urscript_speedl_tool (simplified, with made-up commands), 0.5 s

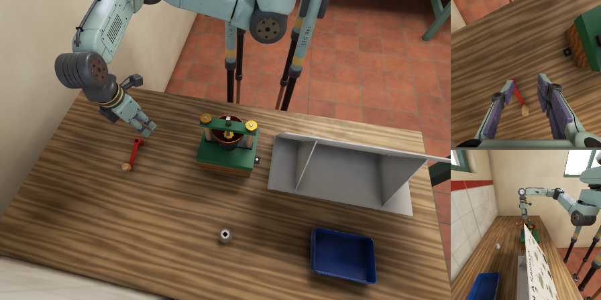R -257 585 395, 12 98 15, 80 -1 -61, 45. Base. Camera 725, -2 89 46, 100 2 0

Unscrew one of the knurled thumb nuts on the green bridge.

speedl(in_tool([0.076, 0.104, -0.072, -0.10, -0.11, 0.67]), a=5)
rq_move(160)
set_base([0.000, 0.000, 0.000])
